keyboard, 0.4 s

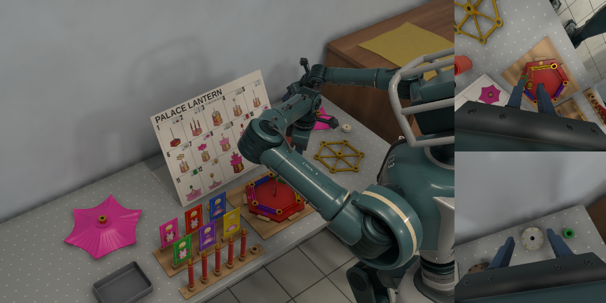R 268 1134 1532, -29 81 51, 88 1 48, 66. L 230 1028 1093, -1 100 0, -28 0 -96, 26. Base. Camera 1175, 1 68 73, 100 -2 0

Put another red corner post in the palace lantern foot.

L> a1 r35 s49 z2
